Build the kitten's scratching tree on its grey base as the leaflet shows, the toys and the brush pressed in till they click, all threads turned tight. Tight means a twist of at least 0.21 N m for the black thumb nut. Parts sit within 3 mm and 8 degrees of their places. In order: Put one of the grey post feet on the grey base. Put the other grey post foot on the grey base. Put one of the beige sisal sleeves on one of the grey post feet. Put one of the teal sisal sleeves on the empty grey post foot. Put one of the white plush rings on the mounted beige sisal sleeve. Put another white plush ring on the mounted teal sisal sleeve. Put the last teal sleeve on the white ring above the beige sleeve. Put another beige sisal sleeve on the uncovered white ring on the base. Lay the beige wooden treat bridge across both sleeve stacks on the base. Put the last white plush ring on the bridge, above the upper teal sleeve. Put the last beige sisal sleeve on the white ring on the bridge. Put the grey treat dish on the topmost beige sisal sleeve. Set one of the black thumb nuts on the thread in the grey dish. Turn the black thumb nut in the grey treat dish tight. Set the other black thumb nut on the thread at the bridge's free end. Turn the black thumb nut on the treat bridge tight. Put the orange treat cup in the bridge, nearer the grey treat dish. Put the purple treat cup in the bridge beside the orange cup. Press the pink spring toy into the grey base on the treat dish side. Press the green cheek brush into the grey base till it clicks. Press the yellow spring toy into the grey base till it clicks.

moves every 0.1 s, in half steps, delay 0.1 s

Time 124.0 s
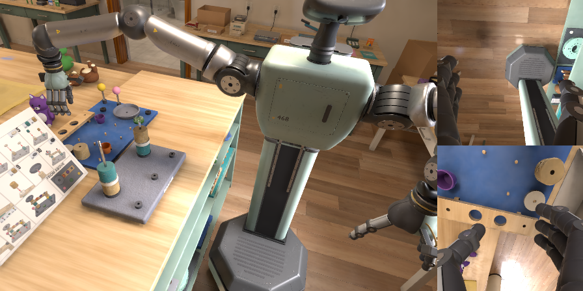C539 R363647480500600500505500400065t500458645i523540647m500540647r477540647e443563474 L610638337500600501405500532126t500576645i523426647m500426647r477426647e678547360

R504542501e498542500 L502542500e496540497
R504538501e500542498 L502540500e496540499
R504538501e498544498 L504540501e498542500
R504536503e498542498 L504538501e498540500
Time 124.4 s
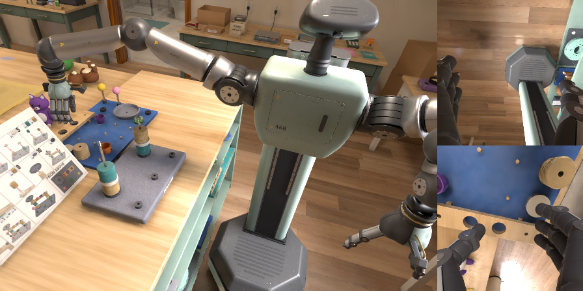C539 R363657480500600500505500400065t500458645i523540647m500540647r477540647e443572474 L610648337500600501405500532126t500576645i523426647m500426647r477426647e678556359

R502524502e501534494 L502526502e497532504
Re501518494
hold
hold
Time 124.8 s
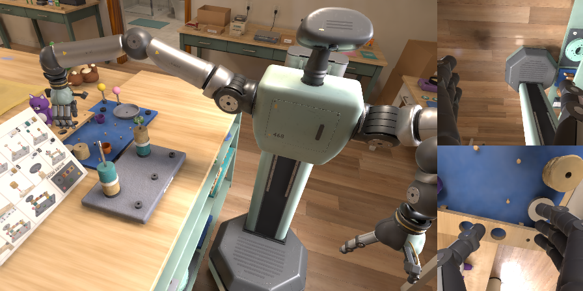C539 R363662480500600500505500400065t500458645i523540647m500540647r477540647e443579474 L610652337500600501405500532126t500576645i523426647m500426647r477426647e678563360

hold
hold
R494498511502486500500
R486496519502470500500
R485500523502464500500
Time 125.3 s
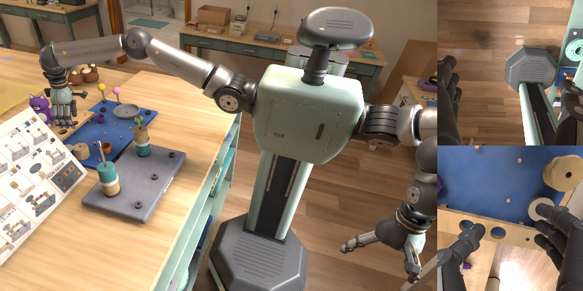C539 R362661481500600501509501400065t500458645i523540647m500540647r477540647e442579473 L610652337500600501405500532126t500576645i523426647m500426647r477426647e678563360

R485504521502462500500
R486506518504462503500
R488504518504462503500
R490504516502462502500
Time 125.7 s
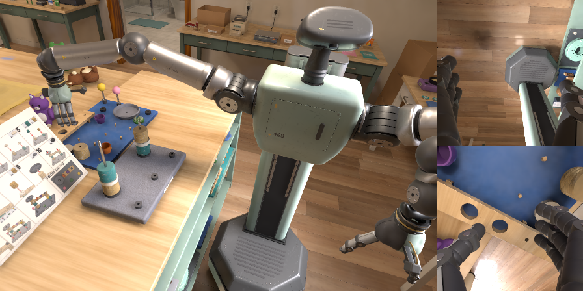C539 R358662485499600502536503407065t500458645i523540647m500540647r477540647e441582471 L610652337500600501405500532126t500576645i523426647m500426647r477426647e678563360

R491506514502464502500
R491506514504464503500
R490506516504462503500
R490506516502464502500
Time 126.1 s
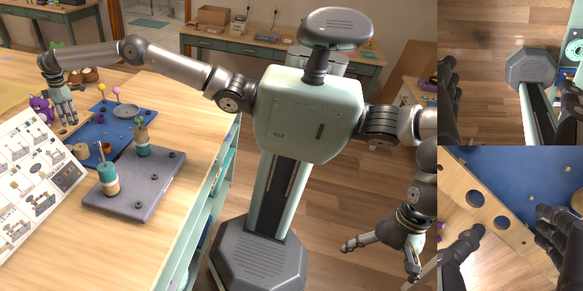C539 R356664488497600504561505421065t500458645i523540647m500540647r477540647e441584471 L610652337500600501405500532126t500576645i523426647m500426647r477426647e678563360

R491508514501464504500
R488508516501462504500
R488508516501462504500
R490508516502464502500
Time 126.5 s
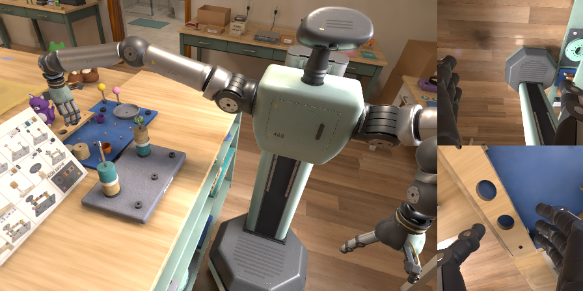C539 R353666491495600504580507441065t500458645i523540647m500540647r477540647e440586473 L610652337500600501405500532126t500576645i523426647m500426647r477426647e678563360

R488512516502464502500
R488516518501464504500
R490518516501468504500
R496510509500482502500
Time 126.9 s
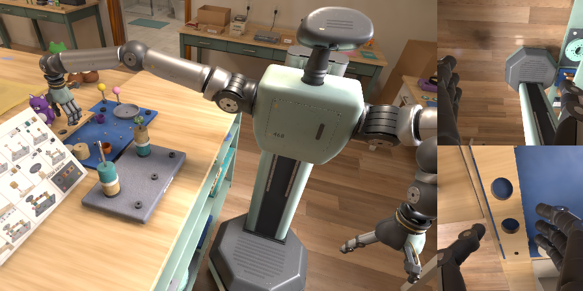C539 R350669495492600503593509465065t500458645i523540647m500540647r477540647e439590474 L610652337500600501405500532126t500576645i523426647m500426647r477426647e678563360

R501502504
hold
hold
hold
R502520502502500502500
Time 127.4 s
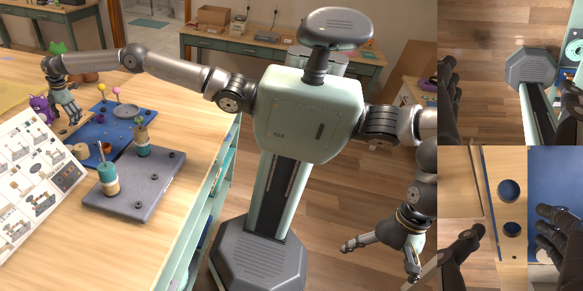C539 R349671496491600502596509473065t500458645i523540647m500540647r477540647e439592475 L610652337500600501405500532126t500576645i523426647m500426647r477426647e678563360

R500540502
R500548502
R499546504
R502538502
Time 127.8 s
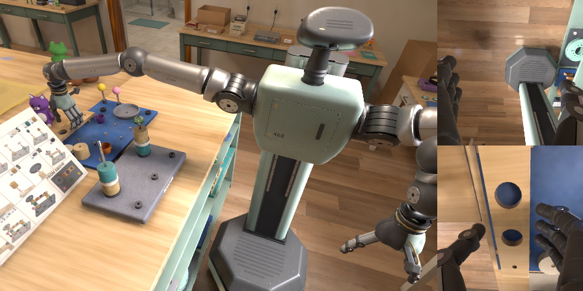C539 R348678496491599503596510473065t500458645i523540647m500540647r477540647e438596475 L610652337500600501405500532126t500576645i523426647m500426647r477426647e678563360

R504524501
R504508501
hold
hold
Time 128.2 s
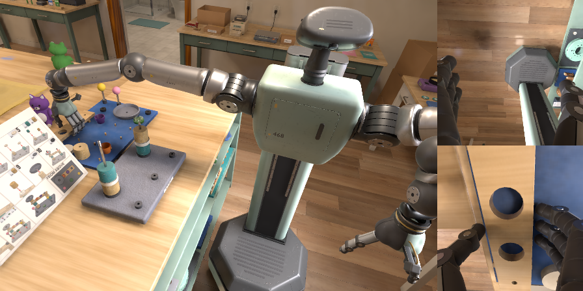C539 R348684496491600503596510473065t500458645i523540647m500540647r477540647e438600476 L610652337500600501405500532126t500576645i523426647m500426647r477426647e678563360

hold
R504500501
R504502501
hold
hold
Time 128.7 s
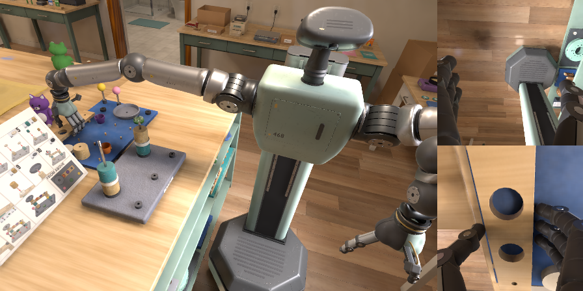C539 R348685496490599503596510473065t500458645i523540647m500541647r477540647e438600476 L610652337500600501405500532126t500576645i523426647m500426647r477426647e678563360

Rt500503500i500497500m500497500r500497500
Rt500505500i500495500m500495500r500495500
hold
Rt500505500i500495500m500495500r500495500
Rt500501500i500495500m500495500r500495500
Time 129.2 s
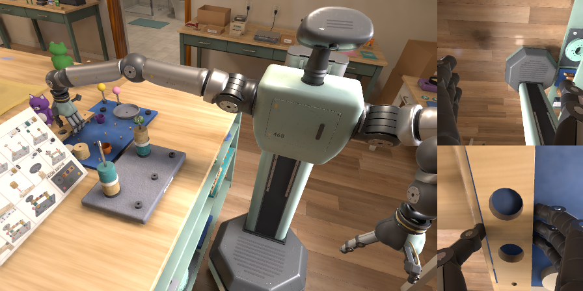C539 R348685496491599503596510473057t500461645i523536647m500536647r477536647e438601476 L610652337500600501405500532126t500576645i523426647m500426647r477426647e678563360

Ri500495500m500495500r500499500
Rt500505500i500498500m500498500r500498500
Rt500517497i500494499m500494499r500493499
Rt500527493i500489498m500489498r500488498
Rt500529491i500487497m500487497r500486497
R502488500t500529492i500484497m500484497r500484497
R502472500t500528492
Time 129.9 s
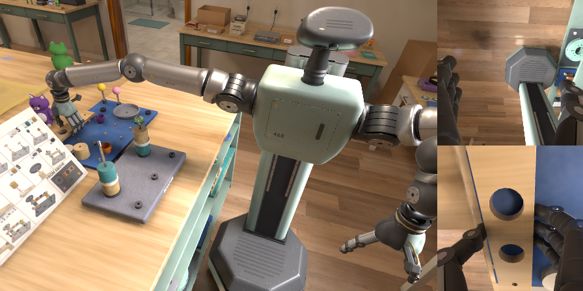C539 R348685496491600503596510473053t500464645i523535647m500535647r477535647e438601476 L610652337500600501405500532126t500576645i523426647m500426647r477426647e678563360

R508454500r500483497
R519442498
R538434496
R560434494
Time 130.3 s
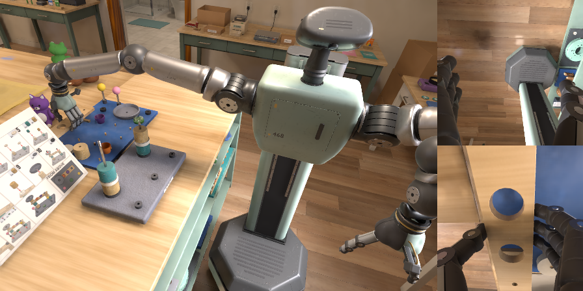C539 R350676496490599503596510473052t500464645i523534647m500534647r477534647e439593476 L610652337500600501405500532126t500576645i523426647m500426647r477426647e678563360

R579438494
R591442493e559386519
R596448490e565396514
R599454486
